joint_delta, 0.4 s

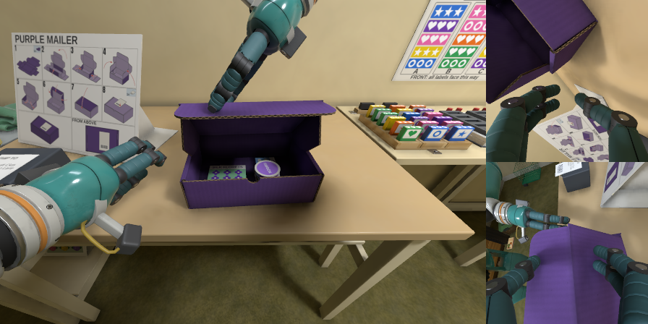R joints 75 37 -54 84 106 -75 57, 460 33 956, -23 61 -76, 96 4 -26, 74, tips 0 -47 145, 12 45 147, -12 45 147. L joints 22 51 -57 134 -29 -69 39, 420 161 858, 92 -12 -38, -22 66 -72, 20, tips 0 20 145, 12 -18 146, -12 -18 146. Torso joints 477. Base. Head 0 38. Camera 194 0 1043, 79 0 -61, 0 -100 0

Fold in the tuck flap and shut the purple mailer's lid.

R500500500500499501499498t500502500m500500500 L531591570430751775649501t500500500i500500500m500500500 B500500500
